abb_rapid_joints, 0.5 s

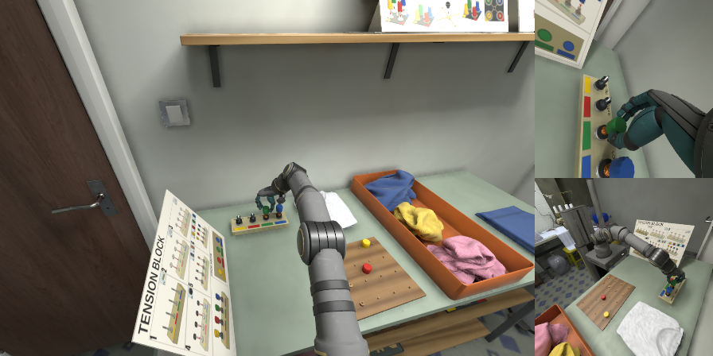R joints 14 60 4 41 31 60 -69, 669 -37 892, 0 -1 -100, 72 70 0, 30, tips 13 18 104, 20 61 106, 6 60 105. Torso joints 490. Base. Camera 26 135 1482, 80 -22 -56, -27 -96 0
MoveAbsJ [14.0,60.5,4.0,41.4,31.0,60.1,-68.6], vmax, fine, tool0;
g_MoveTo 30.2;
Set_thumb [13.0,17.8,104.2];
Set_index [19.6,60.6,105.8];
Set_middle [5.8,60.5,105.1];
Set_torso [490.3];
Set_base [0.0,0.0,0.0];

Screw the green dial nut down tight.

MoveAbsJ [14.3,61.7,4.3,39.4,31.0,61.7,-69.2], vmax, fine, tool0;
g_MoveTo 19.8;
Set_thumb [13.0,21.8,104.1];
Set_index [19.6,53.6,104.8];
Set_middle [5.8,55.5,105.1];
